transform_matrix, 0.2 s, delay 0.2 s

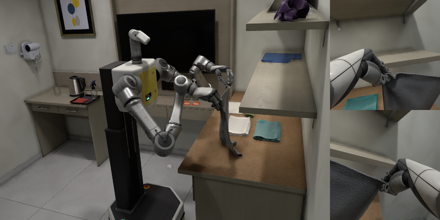R 587 -139 340, 56 16 -81, 80 -38 47, 0, tips 17 41 135, 26 53 135, 10 57 138, -11 52 132. L 590 83 396, 46 -49 -74, -88 -16 -44, 0, tips 17 -39 135, 26 -53 135, 8 -54 137, -11 -51 132. Base. Camera 884 -1544 887, -37 86 -36, 93 37 -7
right matrix: 0.232 0.796 0.559 0.587 0.913 -0.376 0.158 -0.139 0.336 0.474 -0.814 0.340; gripper: 0.000; thumb: 0.017 0.041 0.135; index: 0.026 0.053 0.135; middle: 0.010 0.057 0.138; ring: -0.011 0.052 0.132
left matrix: -0.099 -0.882 0.460 0.590 -0.859 -0.158 -0.487 0.083 0.503 -0.443 -0.742 0.396; gripper: 0.000; thumb: 0.017 -0.039 0.135; index: 0.026 -0.053 0.135; middle: 0.008 -0.054 0.137; ring: -0.011 -0.051 0.132
base: 0.000 0.000 0.000

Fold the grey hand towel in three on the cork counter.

right matrix: 0.034 0.853 0.521 0.583 0.986 -0.113 0.121 -0.139 0.162 0.509 -0.845 0.394; thumb: 0.021 0.077 0.118; index: 0.021 0.036 0.127; middle: 0.006 0.041 0.130
left matrix: -0.095 -0.878 0.470 0.585 -0.861 -0.165 -0.482 0.094 0.500 -0.450 -0.740 0.410; thumb: 0.021 -0.075 0.118; index: 0.020 -0.034 0.127; middle: 0.005 -0.041 0.130; ring: -0.011 -0.052 0.131
